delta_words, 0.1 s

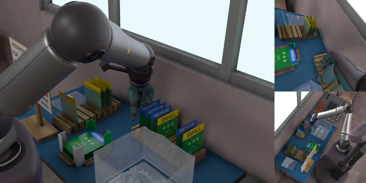R -6 566 894, -6 98 -20, 11 21 97, 15, tips 15 25 124, 15 68 126, 7 43 74, -10 41 66, -22 39 59. Base. Camera 707, 0 48 88, 100 -1 0

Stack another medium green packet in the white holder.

R right 43 up 12 near 14 tipaway 3 ccw 13 open 1t501499500i500500500m500500500r500500499l500500500
